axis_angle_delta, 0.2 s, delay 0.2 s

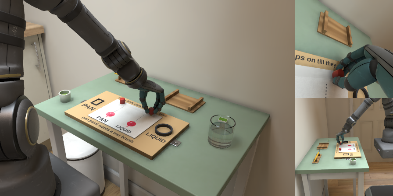R 483 -1 838, -1 0 -100, 83 -56 -1, 11, tips 12 27 104, 20 51 105, 5 49 105. Base. Camera -77 -404 1248, 71 53 -47, 60 -80 1

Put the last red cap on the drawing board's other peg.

position: 0.0 0.1 -0.5; gripper: 0.0; thumb: 0.0 0.8 -0.2; index: -0.1 -0.4 -0.1; middle: 0.0 -0.5 -0.2
base: 0.0 0.0 0.0
